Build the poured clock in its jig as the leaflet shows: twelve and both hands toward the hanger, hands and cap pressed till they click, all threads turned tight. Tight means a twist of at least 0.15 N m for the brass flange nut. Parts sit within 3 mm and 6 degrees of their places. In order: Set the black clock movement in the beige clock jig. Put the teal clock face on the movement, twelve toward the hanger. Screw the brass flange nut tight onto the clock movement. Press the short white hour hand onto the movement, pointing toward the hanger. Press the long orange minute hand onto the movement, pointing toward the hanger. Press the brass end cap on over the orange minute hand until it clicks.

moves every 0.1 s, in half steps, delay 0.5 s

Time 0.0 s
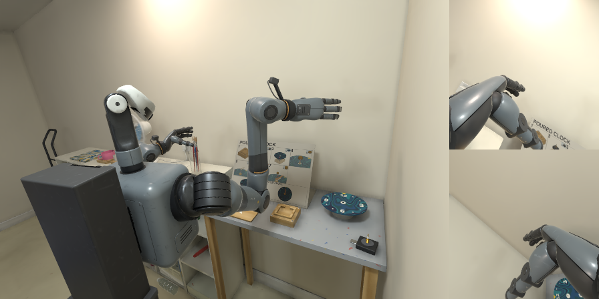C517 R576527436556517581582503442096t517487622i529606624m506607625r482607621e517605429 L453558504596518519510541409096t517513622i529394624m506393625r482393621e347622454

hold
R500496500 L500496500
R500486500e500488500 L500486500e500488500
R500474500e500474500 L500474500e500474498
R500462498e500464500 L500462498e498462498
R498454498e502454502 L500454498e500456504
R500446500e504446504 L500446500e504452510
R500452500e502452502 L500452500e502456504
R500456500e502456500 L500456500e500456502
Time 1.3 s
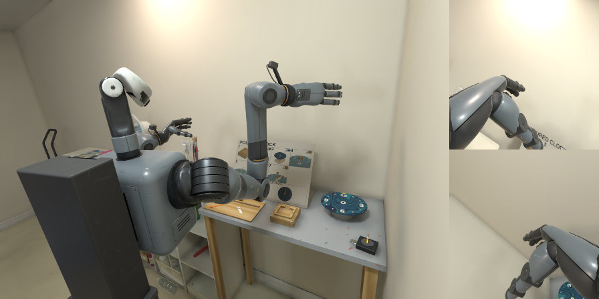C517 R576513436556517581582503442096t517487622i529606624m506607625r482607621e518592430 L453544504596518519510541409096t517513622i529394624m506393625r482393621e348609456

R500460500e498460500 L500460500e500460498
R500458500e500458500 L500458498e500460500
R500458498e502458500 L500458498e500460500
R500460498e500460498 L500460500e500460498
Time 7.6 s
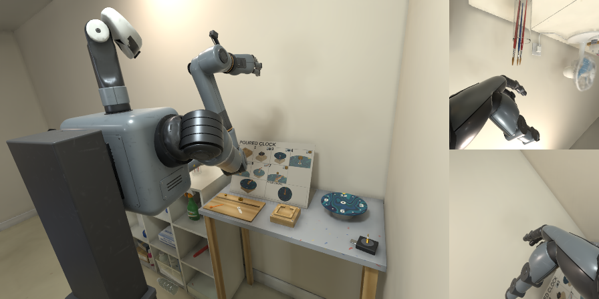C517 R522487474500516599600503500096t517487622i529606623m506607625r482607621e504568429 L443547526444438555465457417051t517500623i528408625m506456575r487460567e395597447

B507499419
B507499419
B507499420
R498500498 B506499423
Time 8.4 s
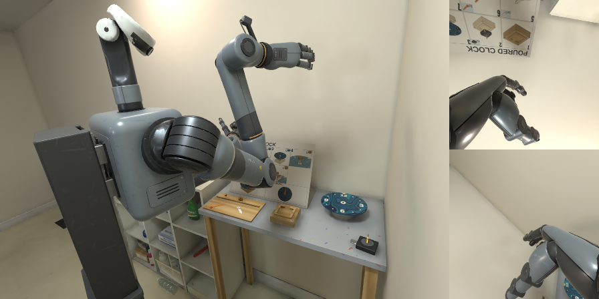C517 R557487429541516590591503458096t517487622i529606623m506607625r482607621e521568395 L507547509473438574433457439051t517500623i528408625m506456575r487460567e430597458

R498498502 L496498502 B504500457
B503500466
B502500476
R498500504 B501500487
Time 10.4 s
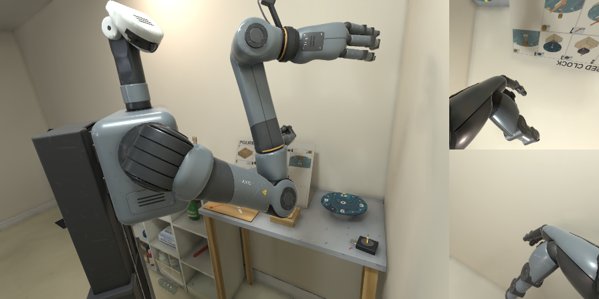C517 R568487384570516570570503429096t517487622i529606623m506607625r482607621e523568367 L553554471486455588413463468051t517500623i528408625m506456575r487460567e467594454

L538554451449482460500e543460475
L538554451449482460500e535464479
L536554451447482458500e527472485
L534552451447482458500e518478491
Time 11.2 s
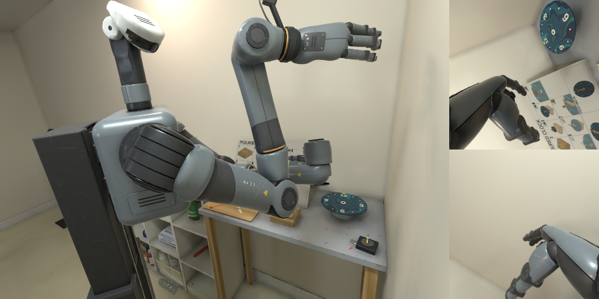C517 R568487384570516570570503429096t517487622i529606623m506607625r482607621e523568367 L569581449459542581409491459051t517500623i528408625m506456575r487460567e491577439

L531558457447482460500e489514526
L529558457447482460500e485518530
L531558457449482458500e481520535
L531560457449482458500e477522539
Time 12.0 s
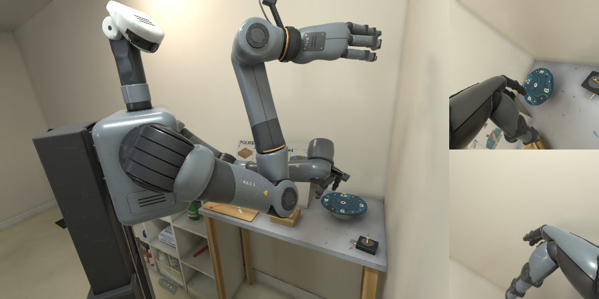C517 R568487384570516570570503429096t517487622i529606623m506607625r482607621e523568367 L584608427491598515423502436051t517500623i528408625m506456575r487460567e490577445

L523554465457486467500e476520503
L517540475469490475500e478518491
L508522486482494485500
hold
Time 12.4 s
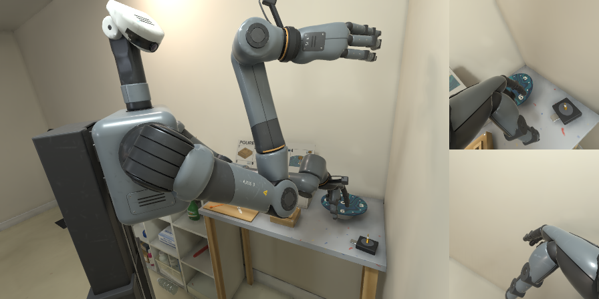C517 R568487384570516570570503429096t517487622i529606623m506607625r482607621e523568367 L591622416521595478433498426051t517500623i528408625m506456575r487460567e486581453

hold
hold
hold
hold
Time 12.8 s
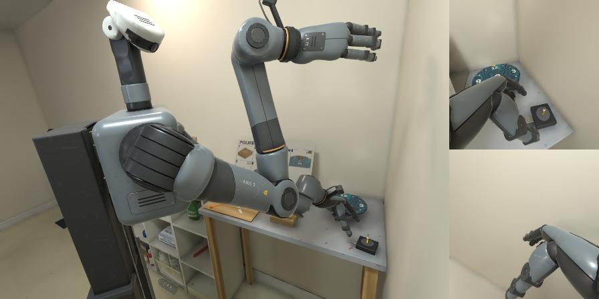C517 R568487384570516570570503429096t517487622i529606623m506607625r482607621e523568367 L596631409539582459438491422051t517500623i528408625m506456575r487460567e482584452

hold
L498500500
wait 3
L512518490t500497500i500502500
L525534479t500492501i500507501m500500499r500500498
L529542471500498500500t500494500i500505500m500500501r500500499e532476455
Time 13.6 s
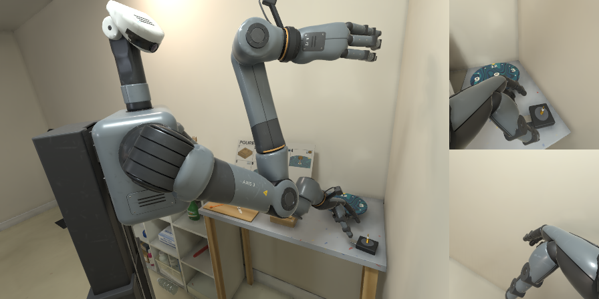C517 R568487384570516570570503429096t517487622i529606623m506607625r482607621e523568367 L596631409540582459438491422051t517500623i528408625m506456575r487460567e482585452

L529544471t500495500i500504500m500500501r500500501e537466457
L523538479i500503500r500500501e533466465
L514526486t500495500i500506500m500500499e523474471
L506514494t500499500i500501500e513486482
Lt500496500i500504500r500500499
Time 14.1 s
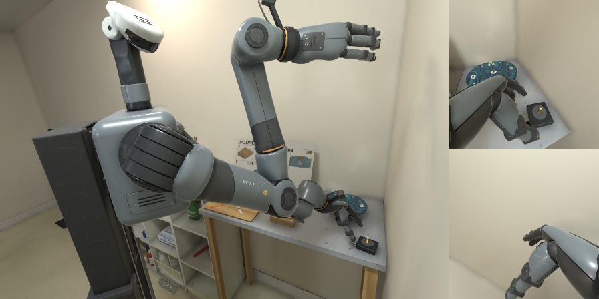C517 R568487384570516570570503429096t517487622i529606623m506607625r482607621e523568367 L599636407540582459438491422044t517495624i527412625m506456574r487460566e486582446

Lt500502500i500499500r500500499
Lt499500500i500502500m500500501r500500501
Lt500497500i500504500r500500501
hold
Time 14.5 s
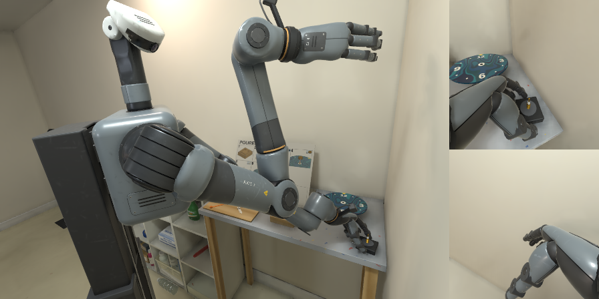C517 R568487384570516570570503429096t517487622i529606623m506607625r482607621e523568367 L604643402541582459439491421037t517490624i527417625m506456575r487460567e491576439

Lt500501500i500500499
Lt500494500i499507499m500500499r500500499
Lt501486499i499514498m500500497r500500497
Lt501480497i498519497
Lm500500497r500500497
Lt502479497i498520496m500500497r500500497
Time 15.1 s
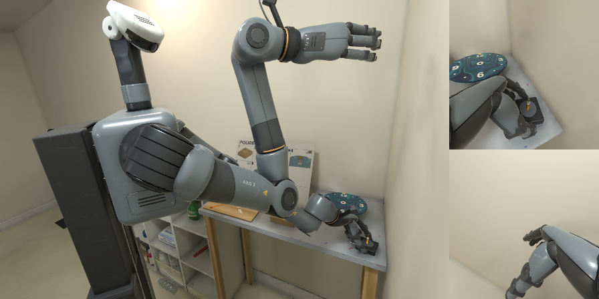C517 R568487384570516570570503429096t517487622i529606623m506607625r482607621e523568367 L604643402541582459439491421035t517489624i527419625m506456575r487460567e491576439

Lt503480497m500500497r500500497
Lm500500497r500500497
R500504502t500502501i500498501m500497500r500497500 L500498500
R506522506500498504500t500508502i499492501m500492500r501492500 L498484502t504480497m500500497r500500497e501500524
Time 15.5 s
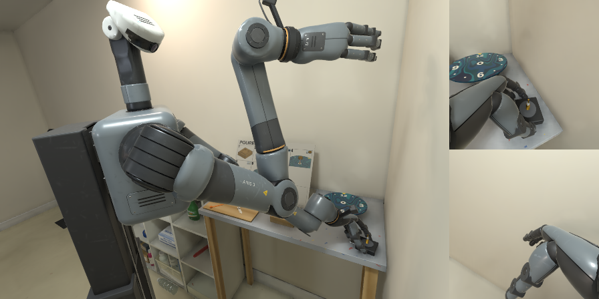C517 R568487384570516570570503429096t517487622i529606623m506607625r482607621e523568367 L604643402541582459439491421032t515487623i526421625m506456572r487460564e491576439

R512544510500494506500t500511501i499489501m500488500r501488500 L492466508500502500500e500502552
R517572519502490510500t500511501i499488500m500488500r501488500e471556455 L477456525500510500500m500500497r500499498e485512586
R523594525502486514500t500512500i499489500m500488500r501488500e471566417 L459454545500518500500e468518609
R525606527503486518500t500512500i499488500m500488500r501488500e469562397 L446460558500532500500e450518620
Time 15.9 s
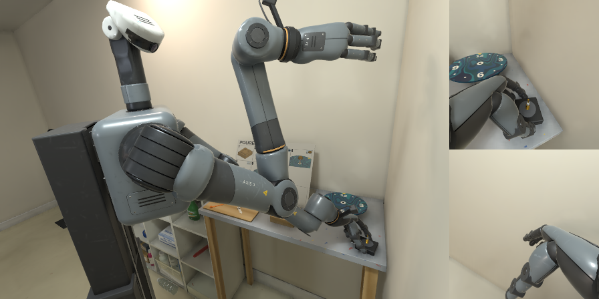C517 R568487384570516570570503429096t517488622i529606624m506606625r482606621e523568367 L604643402541582459439491421032t515487623i526421625m506456568r487460560e491576439

R525610527505486520500t500511500i499488500m500488500r501488500e470550389 L440468564500546500500m500499498r500499499
R527614529507486522500t500511500i499488500m500488500r501488500e459544413 L436480570500556500500
R529616529507486526500t500510500i499488500m500488500r501488500e448542448 L434488572500562500500
R529616529509486526500t500509500i499488500m500488500r501488500e451534458 L434492570498566500500
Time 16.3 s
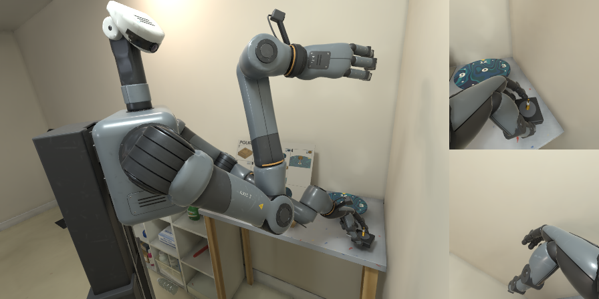C517 R572502388563521574575509434072t517502624i528590625m506591625r483591621e517579358 L599634407538582457434491425032t516487623i526421625m506456565r487459558e488578456

R527610529509488526500t500509500i499494500m500493500r500495500e457526465 L436494566498566502500
R523594521509492524500t500510500i500495500m500495500r500495500e464520485 L446494556500554502500
R518572515509496520500t500502499i500497499e472514499 L460494545500542500500
R516562513507498518500t501510497i499491498m500494499e484508491 L465496539498536500500
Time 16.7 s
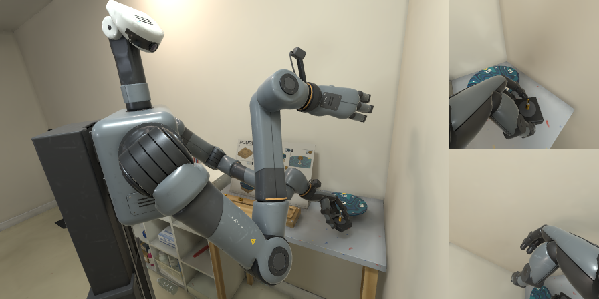C517 R577526395551527582578525443043t517516624i526575625m506576625r485575621e508589340 L584630421519582447411492456032t516487623i526421625m506455563r487458557e477575483

R516564515507498518500t500501500i500499500m500499500e491504482 L465496543500534502500e515424523
R517574519509498522500t500508499i500497500m500499499e488504486 L462498547502534502500e493464518
R519582521511498526500t499496501i500503501m500501500e484508501 L459498543500534500500
R521592523513500528500t499500500i500501500m500499500e486506506 L452500546498536500500
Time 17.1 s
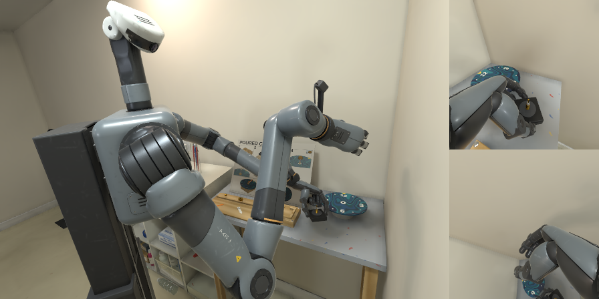C517 R582547400541528587576542450025t517526624i525566625m506567625r486567621e500594336 L572629433496582443401491494032t516487623i526421625m506455563r487458557e476556500

R525604527515502533500t500497501i500503501m500500501e494502494 L448504554498536500500
R527612529515504537500e498500498 L454506549498532500500
R527614527517506539500i500501500e504498500 L465504539500524500500
R527614527517510539500e508496506 L479502523500514500500
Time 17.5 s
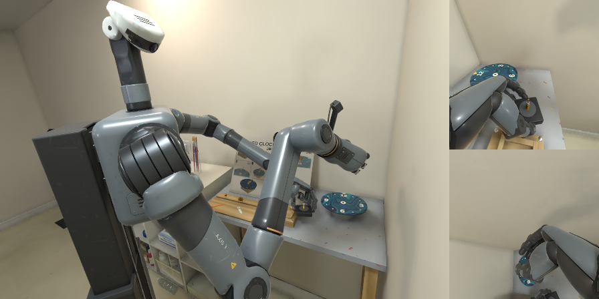C517 R586562404535528589568558455017t517531623i525563624m506565624r486566621e497595334 L563629442482582446402491518032t516487623i526421625m506455563r487458557e475547505

R527614527517514541500e514494510 L492502510500506502500
R525614529517516541500e520492513
R525612529517516541500e528488511 Lt505480497r500499500
R523610527515518541500e531486517
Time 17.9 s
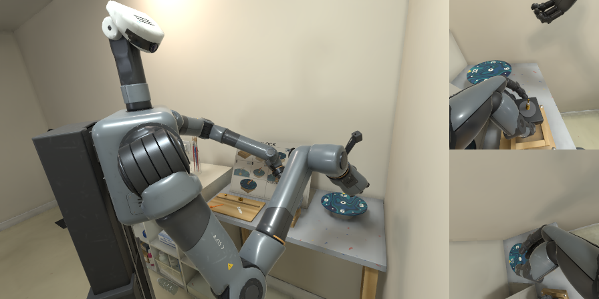C517 R591586411529526592549579462021t517528624i525566625m506565625r486566621e496595334 L552630452470582451409491540032t516487623i526421625m506455563r487458557e468549507

R523602525513522538500e527486533
R517584523511520532500 L500498500
R511558518507514522500
R506532510504508512500
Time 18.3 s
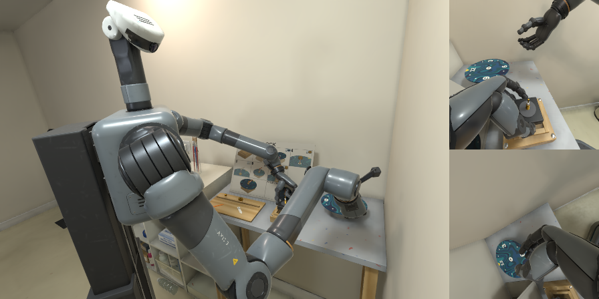C517 R597611418532523592519593470021t517527624i525565625m506565625r486566621e500593336 L551630454468581451410490543032t516487623i526421625m506455563r486458557e468550507

hold
hold
R500498500
R500500500
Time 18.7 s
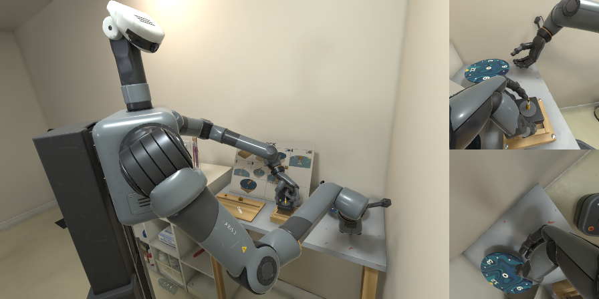C517 R601630422538524589493597477021t517528624i525565625m506565625r486566621e505591343 L551630454468581451410490543032t517487623i526421625m506455563r486457557e468550507

L500502500500500498500
L496510498504502488500
L492516496507504482500
L492516496504504488500
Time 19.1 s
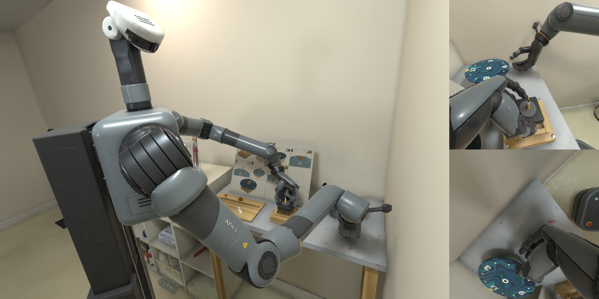C517 R601631423539524589491597478021t517528624i525565625m506565625r486566621e505590344 L551630454468581451410490542032t517487623i526421625m506455563r486457557e468550507

L496512498
L496508498
L494504500
L494502500500500502500
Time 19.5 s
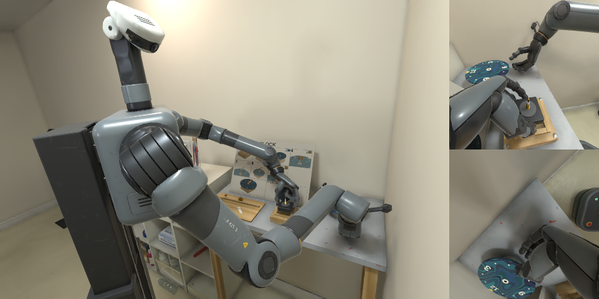C517 R601631423539524589491597478021t517528624i525565625m506565625r486566621e505590344 L551632453473585454410496544032t517487623i526421625m506455563r486457557e466550508

L496502500498500506500
L500504500498500514500t502480497
L502506500497500518500
L504506500498500512500
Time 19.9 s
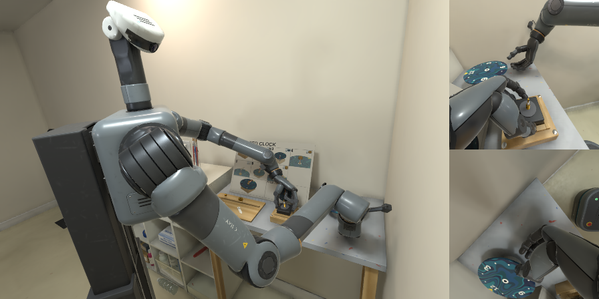C517 R601631423539524589491597478021t517528624i525565625m506565625r486566621e505590344 L550634453475585455411497545032t517487623i526421625m506455563r486457557e466551508

hold
L502506500
hold
hold
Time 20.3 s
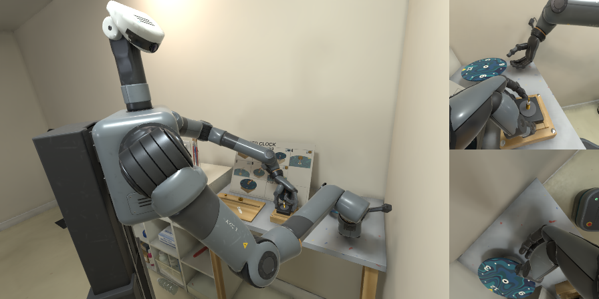C517 R601631423539524589491597478021t517528624i525565625m506565625r486566621e505590344 L550634453468582453411490544032t516487623i526421625m506455563r486457557e468552506

Lt503485498i499514498
Lt501496500i500504500
Lt500501500i500499500
Lt500501500i500498500
Lt500501500i500497500
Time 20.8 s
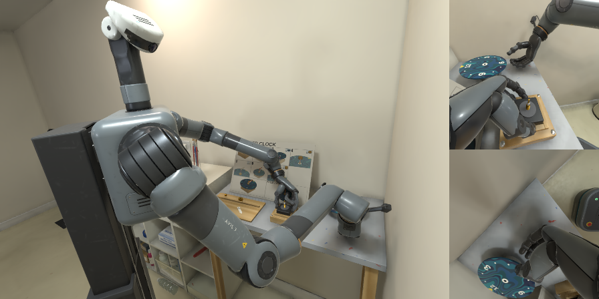C517 R601631423539524589491597478021t517528624i525565625m506565625r486566621e505590344 L550634453467581452411490545033t516488623i526422624m506455563r486457557e469553506

Lt500501500i500496500
L500504502t501505500i501492501m500501502r500501502
Lt501506500i501490501m500500506r500501505
Lt501503500i501489500m500500506r500501505
Li501492500m500500506r500501505
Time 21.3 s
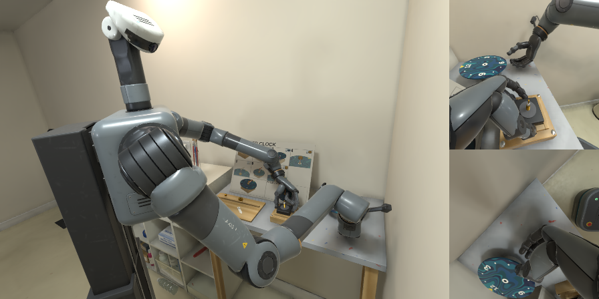C517 R601631423539524589491597478021t517528624i525565625m506565625r486566621e505590344 L550634453467581452411490544036t516491623i526421624m506455563r486457557e469553506

Li500499500m500500505r500501505
Li500502500m500501505r500501504
L500494500t500504500i500498500
L504482506t500510500i501492500
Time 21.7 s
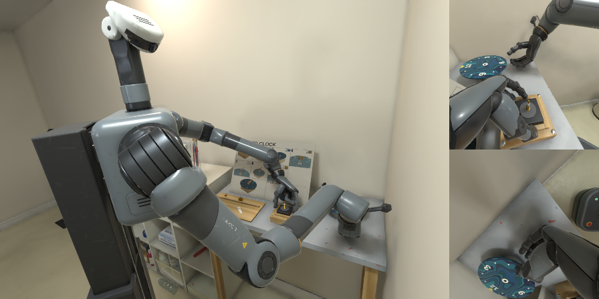C517 R601631423539524589491597478021t517528624i525565625m506565625r486566621e505591344 L550635453466581453411489544045t516495623i527412625m506456568r487458561e469553506

L510470512t500511500i501491500
L513458518t500507500
L513452520
L511456518i500499500e506478506
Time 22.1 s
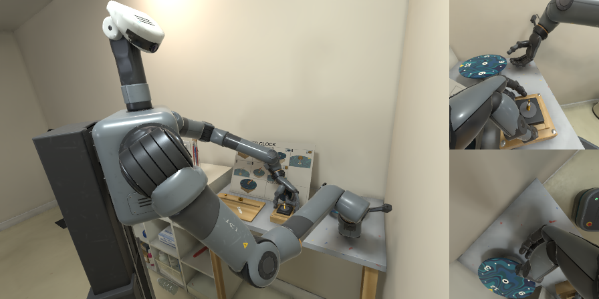C517 R601631423539524589491597478021t517528624i525565625m506565625r486566621e505590344 L550635453466581453411489544046t517496623i527411625m506457574r487459566e469553506

L508470512e506480504
L504486506
L502496502
hold
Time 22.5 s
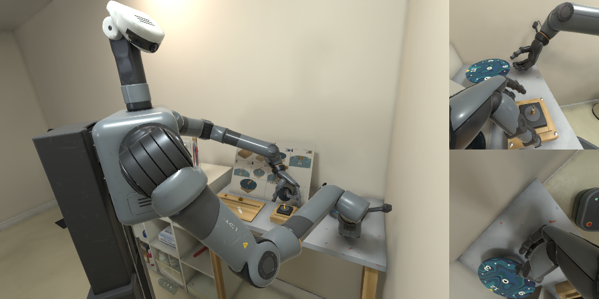C517 R601631423539524589491597478021t517528624i525565625m506565625r486566621e505590344 L553626457466582453411489544061t516507623i528402625m506457575r487459566e469549507

hold
hold
Lt500501500i500499500
Lt500503500i500497500
